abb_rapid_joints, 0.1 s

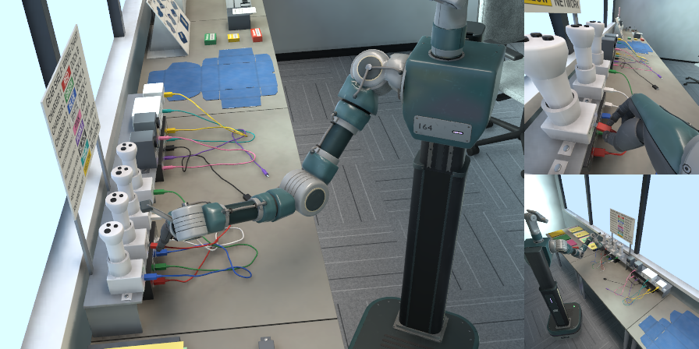R joints 38 16 26 63 -54 -103 128, 485 -575 140, 16 -49 -86, -94 -33 1, 2, tips 15 34 125, 16 59 126, 6 45 63, -10 43 56, -22 42 51. Torso joints 734. Base. Camera 1439 216 1168, -73 -38 -57, -43 90 -5
MoveAbsJ [38.3,16.0,26.1,63.4,-53.8,-103.4,127.7], vmax, fine, tool0;
g_MoveTo 2.5;
Set_thumb [15.1,34.4,124.6];
Set_index [15.8,58.7,125.8];
Set_middle [6.5,45.0,62.5];
Set_ring [-10.1,43.4,55.7];
Set_little [-21.9,41.7,50.7];
Set_torso [733.8];
Set_base [0.0,0.0,0.0];

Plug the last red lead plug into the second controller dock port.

MoveAbsJ [38.4,15.9,26.1,63.4,-53.9,-103.5,127.8], vmax, fine, tool0;
g_MoveTo 0.0;
Set_thumb [16.8,43.3,122.3];
Set_index [16.7,49.6,122.6];
Set_middle [6.4,45.0,63.2];
Set_ring [-10.2,43.6,55.6];
Set_little [-21.5,41.8,50.6];
